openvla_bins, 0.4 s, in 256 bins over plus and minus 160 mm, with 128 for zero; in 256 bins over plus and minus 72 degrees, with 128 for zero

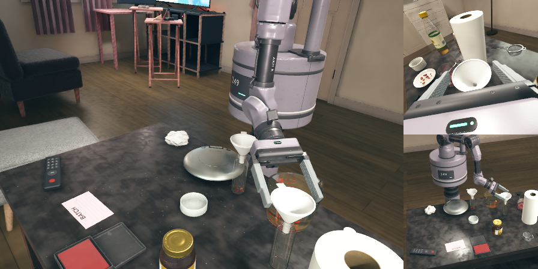R 197 138 640, 16 80 -58, -98 6 -20, 108. Camera 603, 5 -89 -45

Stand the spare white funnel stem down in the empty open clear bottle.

122 76 143 128 128 128 250
